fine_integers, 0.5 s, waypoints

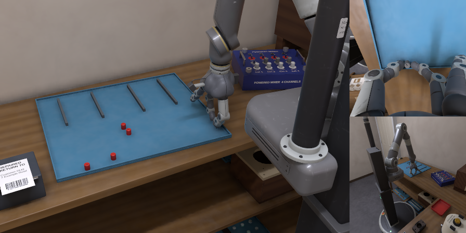R 421 115 832, 5 0 -100, 100 0 5, 16, tips 0 -22 176, 30 119 162, 0 18 178, -30 119 162. Base. Camera -567 600 1549, 79 -28 -55, -33 -94 0
42121,11491,83195,21957,22008,496,1643,0,-2151,17569,3034,11875,16217,0,1822,17786,-3034,11866,16223,0,0,0

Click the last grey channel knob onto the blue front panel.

42126,11480,83212,21954,22008,501,0,0,-1042,17154,3034,11105,16788,0,52,17082,-3034,11021,16834,10,0,6
